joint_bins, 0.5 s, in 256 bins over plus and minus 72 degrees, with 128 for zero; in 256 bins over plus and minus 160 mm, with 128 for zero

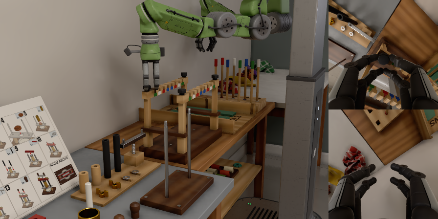R joints 21 -6 83 37 119 152 41, 504 -347 1037, 1 3 -100, 56 83 3, 33, tips 18 -25 146, 18 25 147, -18 24 146, -18 -25 147. L joints 60 -9 93 23 129 136 -168, 304 584 1019, 1 -1 -100, 55 -83 1, 22, tips 19 19 146, 18 -19 146, -18 -5 146, -18 6 146. Torso joints 781. Base. Camera -407 1739 1301, 48 -84 -26, -87 -49 -2

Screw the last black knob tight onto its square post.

128 128 128 128 128 128 128 66 128 128 128 128 128 128 128 128 128 128 128 128 127 127 124 135 125 132 158 81 127 137 128 128 119 128 128 115 129 128 141 128 128 128 128 128
